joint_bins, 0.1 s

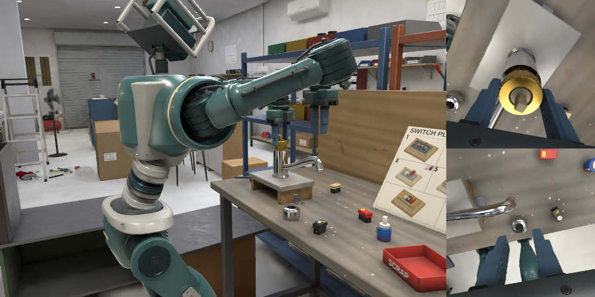R joints 120 46 -105 101 -69 94 -121, 444 -212 1080, 0 -1 -100, -10 -100 1, 30. L joints 98 15 -91 82 98 -92 169, 485 22 1005, 0 -1 -100, 98 21 0, 49. Torso joints 379. Base. Camera -336 -986 1232, 49 85 -19, 87 -50 -3

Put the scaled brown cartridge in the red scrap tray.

128 128 128 128 128 128 128 70 129 128 128 128 128 127 128 90 128 128 128 128
